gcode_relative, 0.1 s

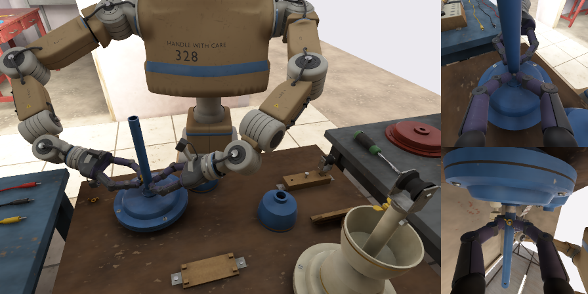R 428 -178 817, 25 95 -21, -97 24 -5, 12, tips 0 -25 146, 0 4 144. L 447 -131 820, -18 -87 -45, -98 20 0, 5, tips 0 9 146, 0 -12 146. Base. Camera 889 9 1263, -79 3 -61, 4 100 1

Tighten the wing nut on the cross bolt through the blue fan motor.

T1 G91 G1 X0.9 Y-0.2 Z2.2 A2.9 B11.9 C-2.4 S12.4
T2 G91 G1 X0.0 Y0.0 Z0.0 A0.0 B0.0 C0.0 S0.0
